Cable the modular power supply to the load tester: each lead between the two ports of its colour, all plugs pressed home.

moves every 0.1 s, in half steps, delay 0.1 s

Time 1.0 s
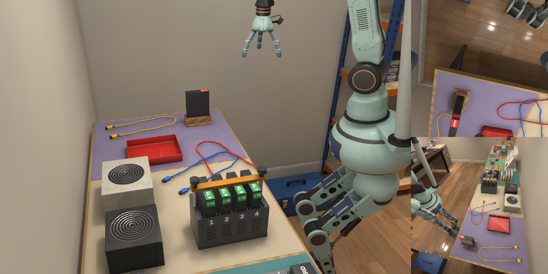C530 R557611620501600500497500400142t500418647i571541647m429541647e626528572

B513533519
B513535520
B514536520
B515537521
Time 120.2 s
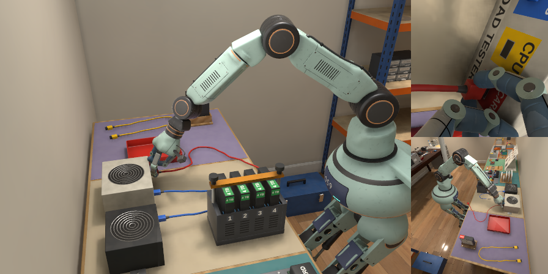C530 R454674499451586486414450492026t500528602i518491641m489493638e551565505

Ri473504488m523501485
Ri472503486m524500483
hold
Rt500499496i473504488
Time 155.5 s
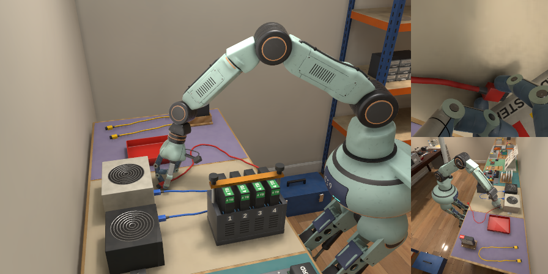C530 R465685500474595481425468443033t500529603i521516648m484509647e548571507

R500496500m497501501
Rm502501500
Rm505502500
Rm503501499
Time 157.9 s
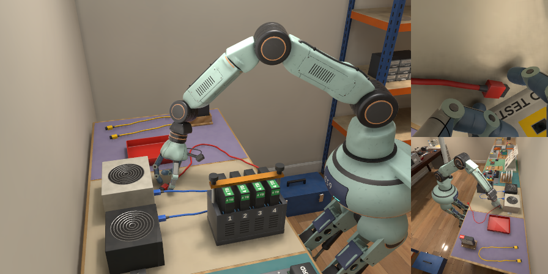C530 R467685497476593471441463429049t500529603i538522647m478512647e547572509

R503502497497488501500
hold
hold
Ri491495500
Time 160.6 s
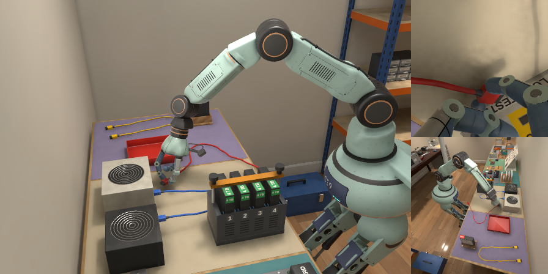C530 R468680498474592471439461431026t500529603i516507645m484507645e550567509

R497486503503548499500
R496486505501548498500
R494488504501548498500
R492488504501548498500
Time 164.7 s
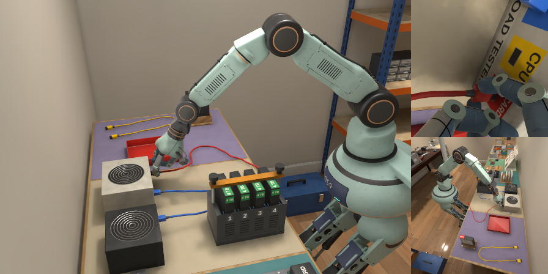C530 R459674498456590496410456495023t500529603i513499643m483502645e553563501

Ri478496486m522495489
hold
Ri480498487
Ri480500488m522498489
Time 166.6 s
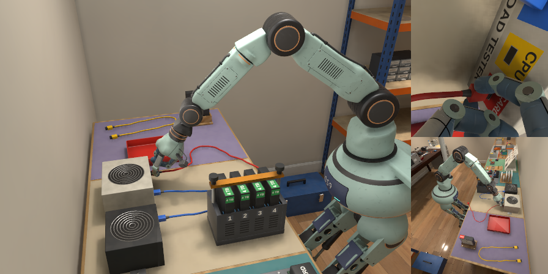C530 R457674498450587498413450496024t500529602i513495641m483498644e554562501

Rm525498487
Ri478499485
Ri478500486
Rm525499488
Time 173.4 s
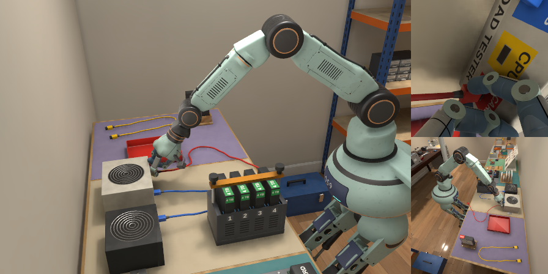C530 R454674497447585498415447491027t500529602i511488637m481492642e553564500

Rm528503487
hold
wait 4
R488502498
R484502497
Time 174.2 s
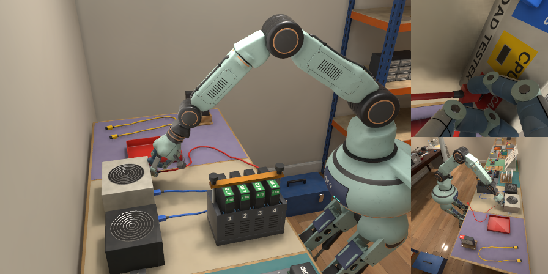C530 R454674497447585498415447491028t500529602i511488637m481491642e552564500

R485502493
R489502490
hold
hold
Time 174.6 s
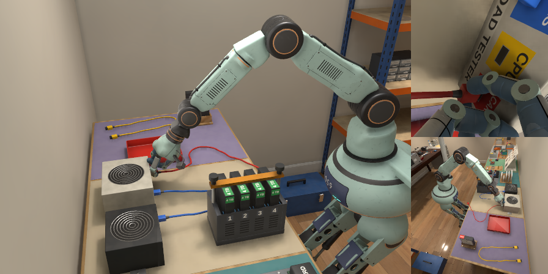C530 R454674497447585499415447491028t500529601i511488636m481490641e552564500

R487500496t500498498
R487500500t500496497
R487502500t500495498
Rt500499499
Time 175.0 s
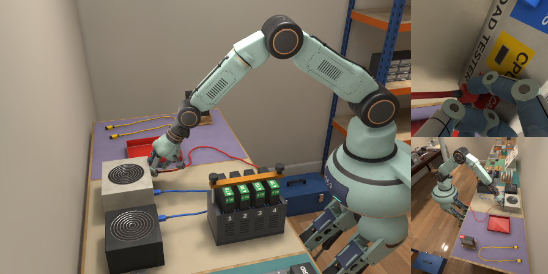C530 R454674497447585498415447491026t500525599i511488636m481490641e552564500

Rt500502502
Rt500504503
Rt500503504i482508496m521509498
Ri476505485m529505486
Rm529504486
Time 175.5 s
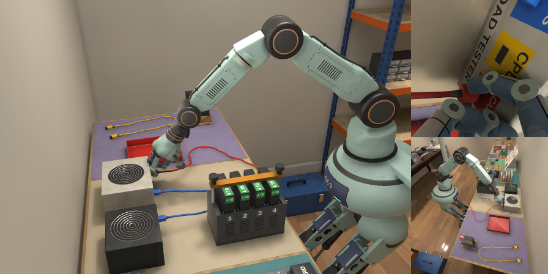C530 R454674497447585498416447491027t500529601i511488637m481493643e552564500

Rt500499501m529500483
Rt500497496i477505486m529499484
Rt500495499m529499484
R490500499500500500500t500495498i477506487
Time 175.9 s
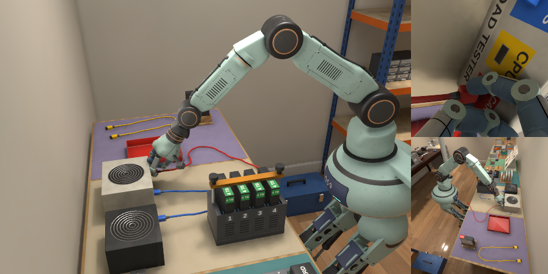C530 R454674497446584498416447491025t500526598i510488636m481493642e552564500

hold
hold
hold
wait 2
R491500495
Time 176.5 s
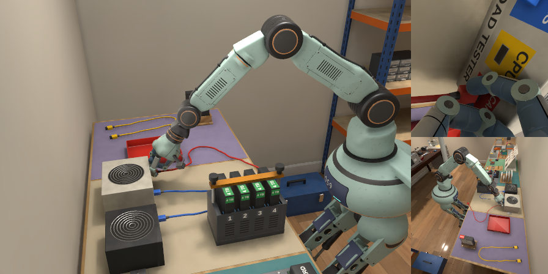C530 R454674497446584497416446491023t500523598i510487636m481493642e552564500

R492500493
R490500492
hold
hold
R499500496
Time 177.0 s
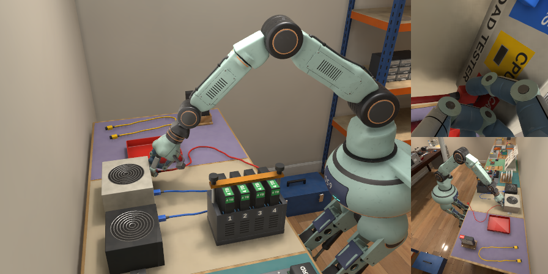C530 R453674497446584497416446491024t500523598i510487635m480492642e552564500

R506500496501502496500
R505500497
hold
hold
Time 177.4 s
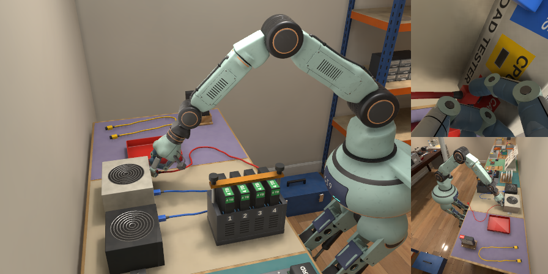C530 R454674496447585498415447491022t500523598i510491637m480493642e553564500

hold
hold
Rt500506504i499503500m510502495
Ri513507501m489507497
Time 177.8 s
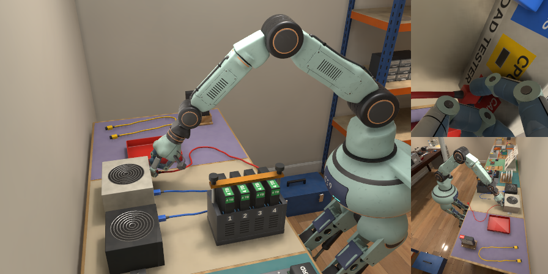C530 R455674497447585498415448491022t500524599i510491637m480494642e553564500

Rt500504502i511507499
Rt500501500i511507498m489506497
Rt500500501i511510500m487506499
Ri515514504m495502501
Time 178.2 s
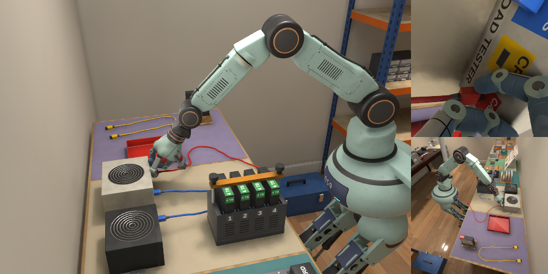C530 R455674496447585498415448491036t500528601i518494632m469501639e553563500

Ri519519510m500500503
Ri519521510m504498503
Ri518524509
Ri517527508
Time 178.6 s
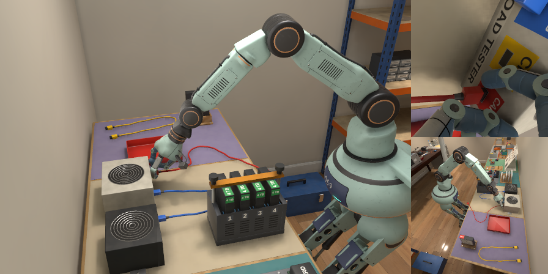C530 R456674497448585498415448490041t500528603i526498637m468501642e553563500

Ri515529507
R489498496i514529507
R488498498501502498500i513530506
R494498504499500496500i513529506
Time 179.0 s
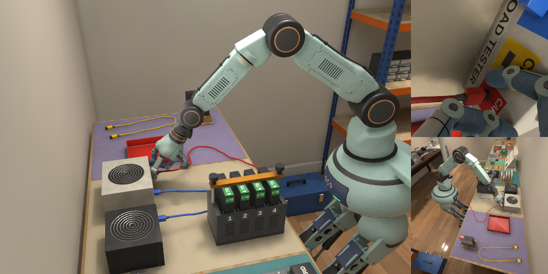C530 R457674497448585497415448488041t500528603i527502640m469500642e553563500

R500498513498496493500i514527506
R506498515499492491500i513523505
R510500514499490489500i508514503
R515504511497490489500i499500500
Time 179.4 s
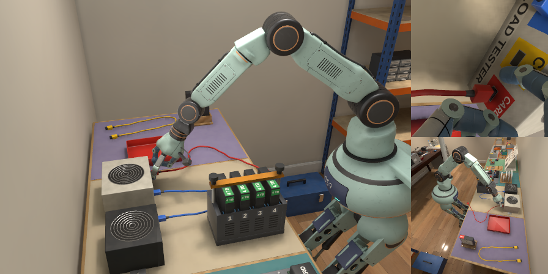C530 R459674499453588493414453482050t500528603i537518645m469500642e553562503

R518508510497492491500i498497499
R513506506m503503502
Rm506507503
Rm507509504
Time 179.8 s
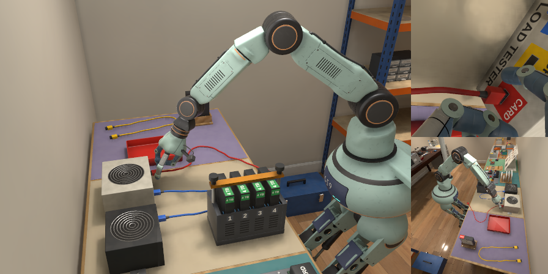C530 R461675500457590490413456479047t500528603i535515645m472503644e553562504

Rm506508503
R502500501
R506500502m503503501
R511500504
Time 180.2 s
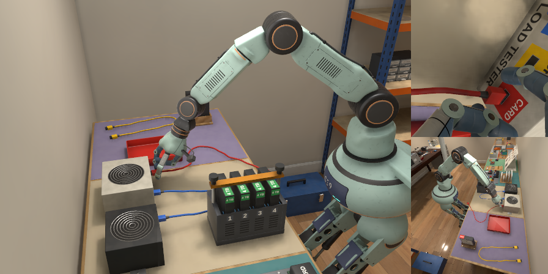C530 R462675500457590490412456479045t500528603i535515645m477511647e554562504

Rm501501500
hold
hold
hold
Ri493507504m503498500
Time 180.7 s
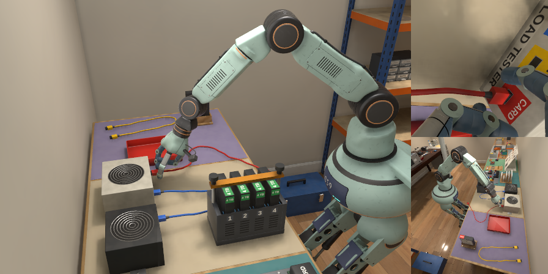C530 R463675501457590490412456479045t500528603i535515645m478512647e554561504

Ri485498503
Ri484495502
Ri488492499
Ri494495499m501500500
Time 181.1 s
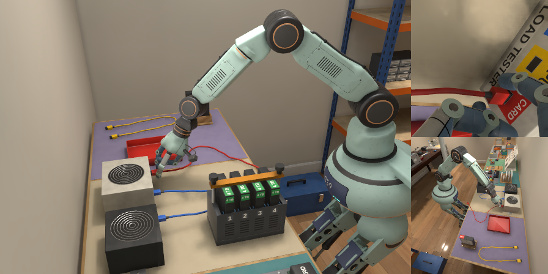C530 R463675501457590490412456479035t500528603i522514648m481510647e554561504

hold
hold
hold
hold
Ri492495500m508495500
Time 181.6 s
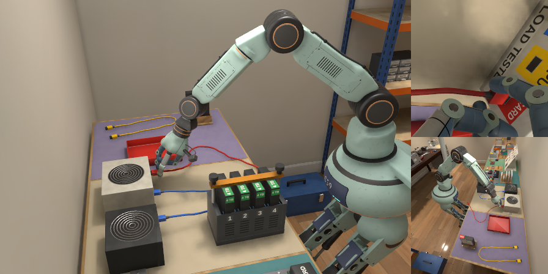C530 R463675501457590490412456479031t500528603i518511647m482511647e554561504

hold
hold
Ri495497499
Ri494498499m503498499
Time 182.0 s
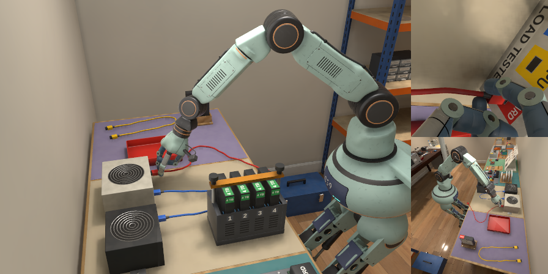C530 R463675501457590490412456479021t500528603i512506647m488507647e554561504

Ri493498498m504498499
Rm506498498
Ri494501498m507499497
Ri496503498m509499496
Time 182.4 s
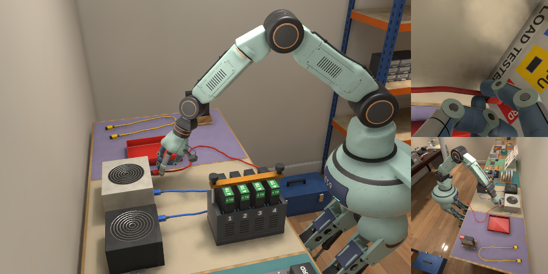C530 R463675501457590490412456479018t500528603i509504647m488505647e554561504

Ri496504497m510500495
Ri497506497m511500495
hold
hold
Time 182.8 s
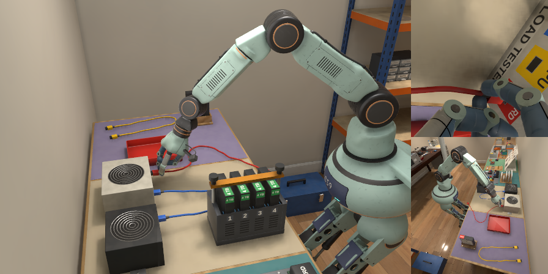C530 R463675501457590490412456479018t500528603i511506646m491506646e554561504

hold
R497498497
R493498496
hold
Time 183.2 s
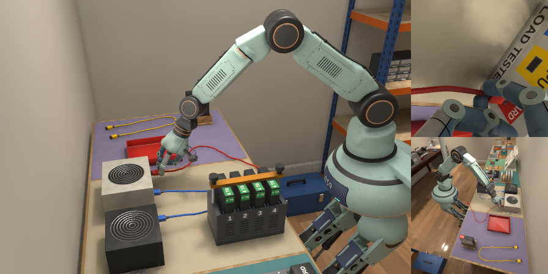C530 R463675501458590490412456479019t500528603i512506645m492506646e554561504

hold
hold
hold
R492496497499500502500
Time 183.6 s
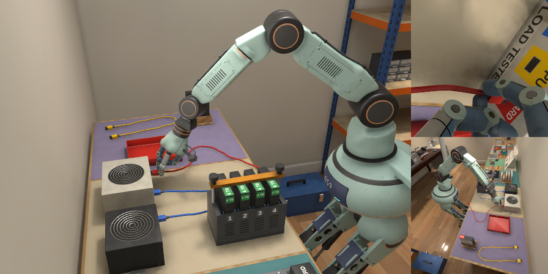C530 R463675500458590490412456479018t500528603i512506645m492505646e554561504

R489494494
R489496494i497501502m497501502
R489498496i494502503m495504503
R491500497501500503500i489503502m494508505
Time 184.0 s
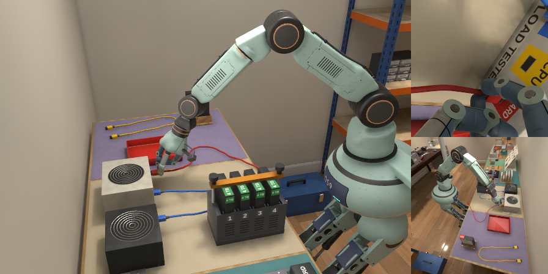C530 R462674500457590490413456479017t500528603i511502646m489502646e554562504

Ri490509502m495512504
Ri493515502m499516503
Ri497520501m504518501
hold
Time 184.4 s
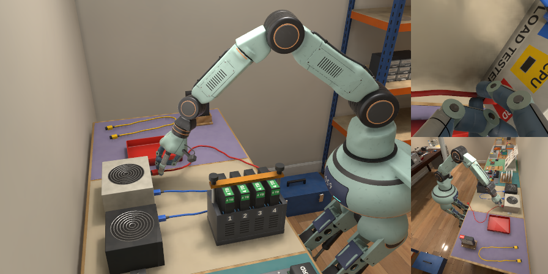C530 R462675500457590490413456479018t500528603i505502647m484506649e554562504

hold
hold
hold
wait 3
R489498494
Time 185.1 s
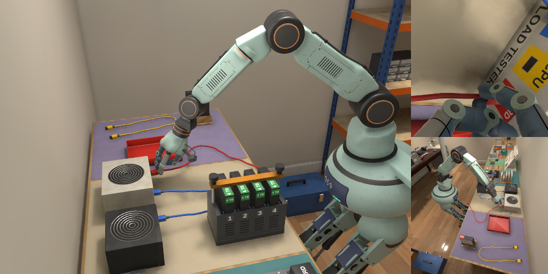C530 R462675500457590491413456479020t500528603i505505647m484509649e554561504

R491498491
hold
Ri508500500
Ri513500500
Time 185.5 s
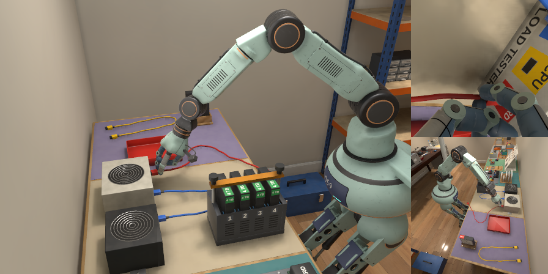C530 R463675500457590491413456480020t500528603i505506646m483509649e554561503

Ri516499499
R492498493i512501500
Ri500501501
R495498496i493501501
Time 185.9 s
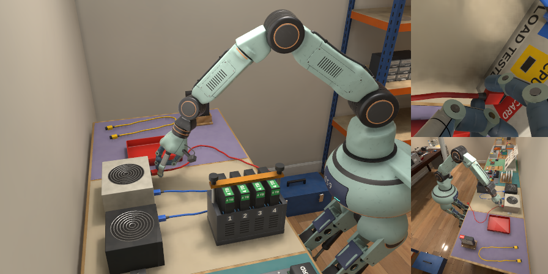C530 R462675500457590491413456480028t500528603i519506646m484507649e554561503

R498500499500498500500
R501500503i494499500
R501498504500498500500
R499498502i498500500m505509500
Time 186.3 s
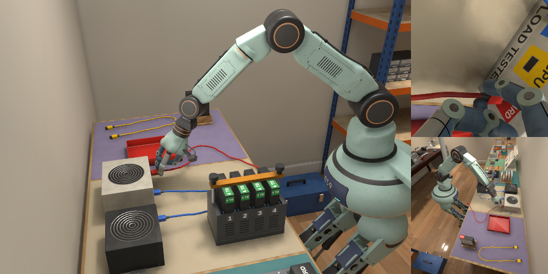C530 R463675501457590491413456479023t500528603i511506647m486511649e555561504

Rm504505499
Rm505502499
Rm505501498
Rm505501498
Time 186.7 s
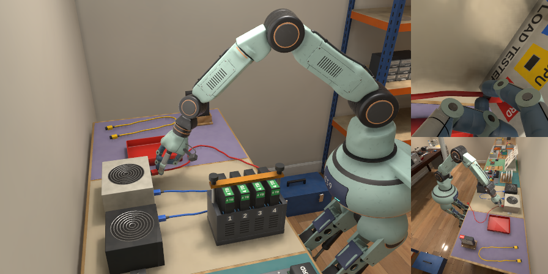C530 R463675501457590491413456479021t500528603i510506647m488510648e555561504

Rm505500498
hold
Rm505500498
Ri505503500m496502500
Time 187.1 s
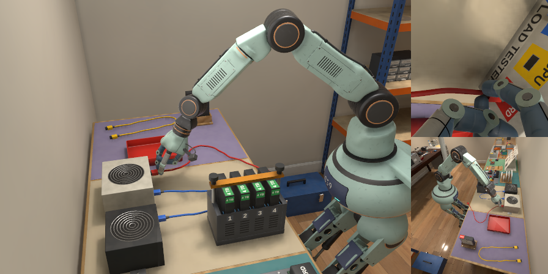C530 R463674501457590490413456479020t500528603i510506647m490509647e555561504

Ri509506500m493504500
Ri513508500m489507501
Ri509505500m489508501
Ri500500501m492508502
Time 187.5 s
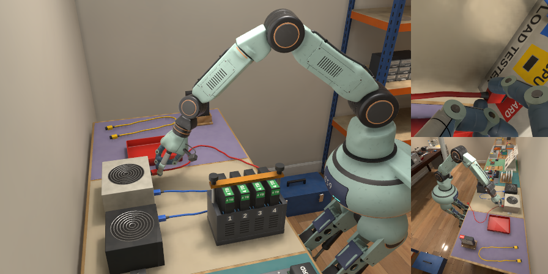C530 R463674500457590490413456479034t500528603i521512647m481513647e555561504

Ri495497501m499504502
Ri495497500m505496500
Rm506493499
Rm505493498
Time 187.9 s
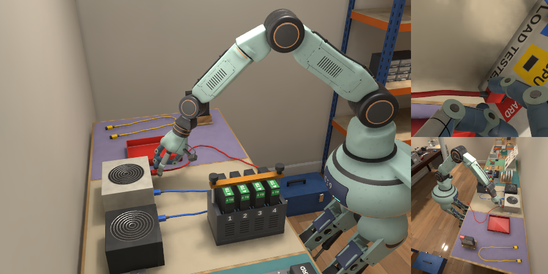C530 R463675500457590490413456479031t500528603i517510647m481514649e555561504

hold
hold
hold
hold
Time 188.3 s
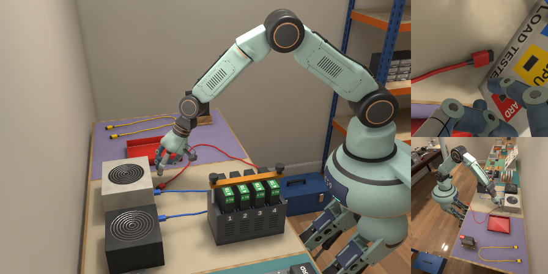C530 R463675500457590490413456479028t500528603i516510647m484510647e555561504

hold
hold
hold
hold
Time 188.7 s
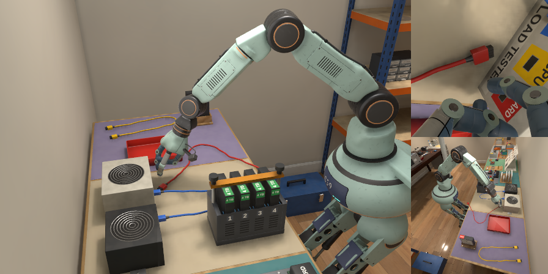C530 R463675500457590490413456479028t500528603i516510647m484510647e555561504

hold
R507500504500484500500
R513502506500464500500
R513506504498450499500
R509510497498440499500
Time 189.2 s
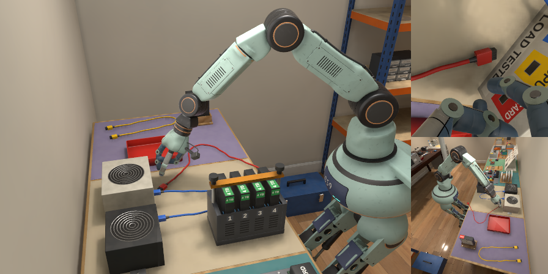C530 R465675501459590483418456464028t500528603i516510647m484510647e554561507

R503510492499438502500
R502510488499440502500
R501510490498452499500
R501510490498464499500
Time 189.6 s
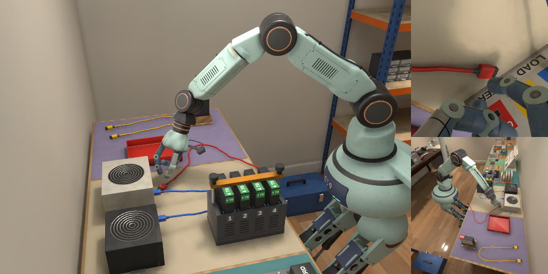C530 R466677498470589466442455433028t500528603i516510647m484510647e550567511

R500506494500480500500
hold
hold
Ri505503500m495502500
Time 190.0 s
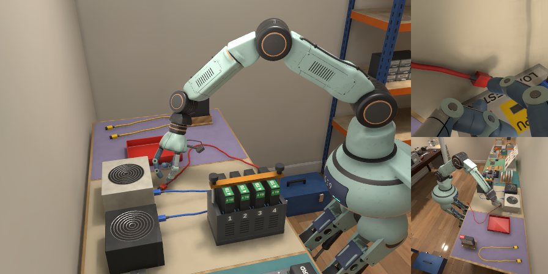C530 R466678497475589462450455426028t500528603i516510647m484510647e549569511

hold
hold
hold
hold
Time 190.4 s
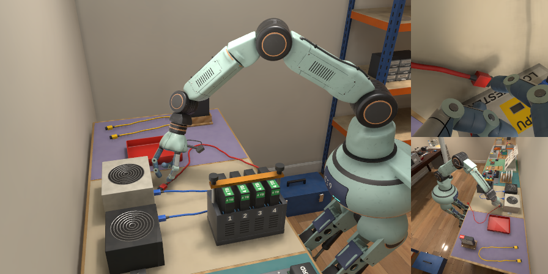C530 R466678497475589462450455426035t500528603i521512647m479512647e549569511

hold
hold
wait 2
R497520497500502500500
R496538492500504500500
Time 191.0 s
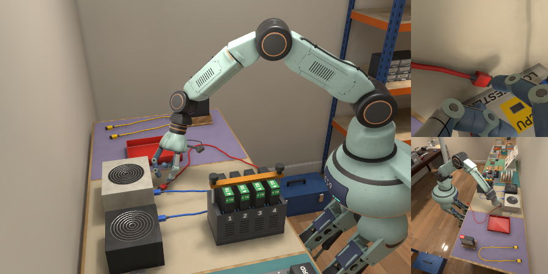C530 R466678497475589462450455426035t500528603i521512647m479512647e549570511

R497540495500504500500
R499528497
R500516500
hold
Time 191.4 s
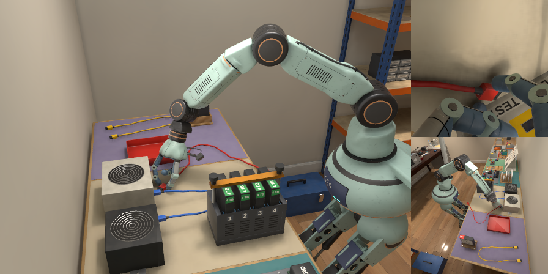C530 R465686496474589463448455427035t500528603i521512647m479512647e547573511

hold
Rm499500499
Ri495497500
Ri489494496m505497501
Ri500500499m511494496
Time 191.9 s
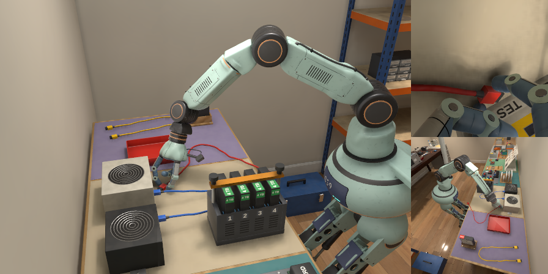C530 R465686496474589463448455427033t500528603i518511647m479512647e547573511

Ri503501500m511494495
Ri495497501m504498500
Ri488493494m506497499
Ri487493493m504498500
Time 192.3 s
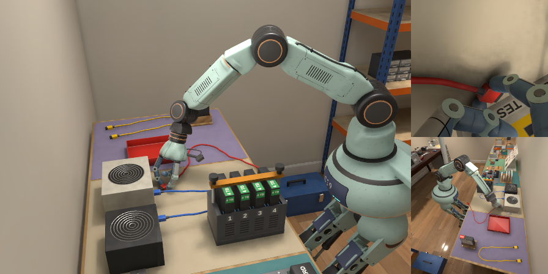C530 R465686496474589463449455427027t500528603i517509647m485508646e547573511

Ri490495494m507497498
R500502500i493500497m508497497
hold
Ri494502498m508496497
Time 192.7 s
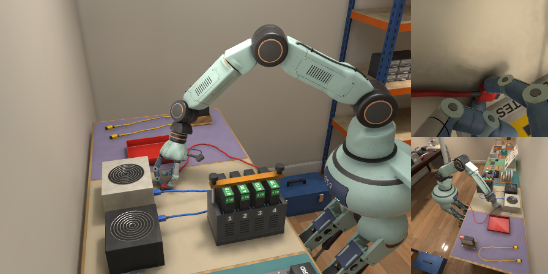C530 R465686496474589463449455427025t500528603i516506644m485508646e547573511

hold
Rm508495496
hold
R500500500
